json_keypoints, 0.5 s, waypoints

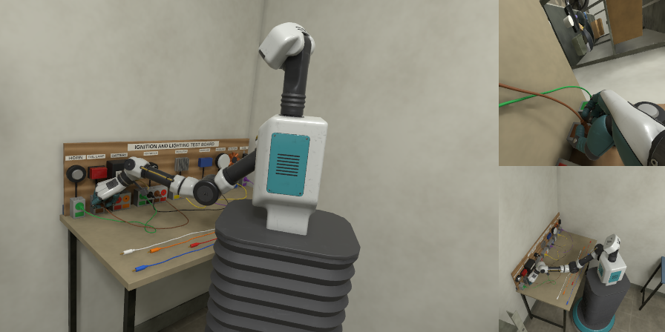R 698 -238 42, 44 -28 -85, 54 84 0, 7, tips 18 31 106, 18 63 108, 6 43 74, -10 40 65, -22 40 58. Base. Camera -4 868 555, 12 -97 -22, -98 -15 12
{"arm": {"points": [645.0, -205.0, 144.9, 690.2, -249.9, 42.3, 705.0, -226.8, 42.4], "thumb": [18.1, 30.9, 106.2], "index": [17.9, 63.1, 107.6], "middle": [6.2, 43.4, 73.7], "ring": [-9.7, 40.3, 65.4], "little": [-21.8, 39.6, 58.0]}, "base": [0.0, 0.0, 0.000]}

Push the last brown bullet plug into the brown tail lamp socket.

{"arm": {"points": [644.1, -201.5, 145.4, 686.3, -246.3, 41.5, 701.1, -225.0, 41.6], "thumb": [17.5, 33.3, 106.1], "index": [17.9, 60.5, 107.6], "middle": [6.3, 43.4, 74.0], "ring": [-9.7, 40.4, 65.2], "little": [-21.3, 39.2, 59.8]}, "base": [0.1, -0.1, 0.000]}
